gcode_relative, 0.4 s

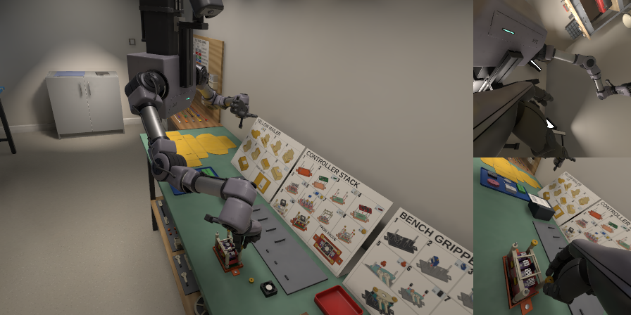R 538 -459 90, 0 0 -100, 11 99 0, 9, tips 15 34 124, 22 60 125, 5 57 126, -11 40 66, -27 37 59. L 359 107 349, 74 -64 18, 66 65 -39, 96, tips 15 12 123, 26 -105 124, 5 -106 125, -16 -106 122, -40 -102 103. Base. Camera 694 -1106 727, -26 86 -44, 95 32 7

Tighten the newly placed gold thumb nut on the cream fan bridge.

T1 G91 G1 X0.1 Y-0.1 Z-0.8 A-0.5 B-0.3 C-23.1 S0.0
T1 M100 (thumb) 1.8 12.2 -4.5
T1 M100 (index) -0.2 -4.6 -2.2
T1 M100 (middle) 0.0 -6.7 -2.7
T1 M100 (ring) 0.1 -0.1 -4.6
T1 M100 (little) 0.0 0.0 -2.1
